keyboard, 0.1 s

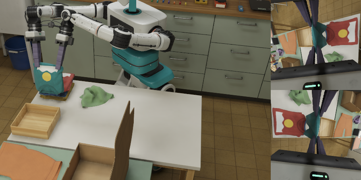R -457 966 1511, 6 89 -45, -18 -44 -88, 7. L -350 966 1495, -21 89 -41, 12 44 89, 8. Base. Camera 1184, 2 59 81, 100 -3 0

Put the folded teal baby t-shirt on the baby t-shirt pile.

R> d1 f4 w6 k1 x2 L> f5 w6 x1
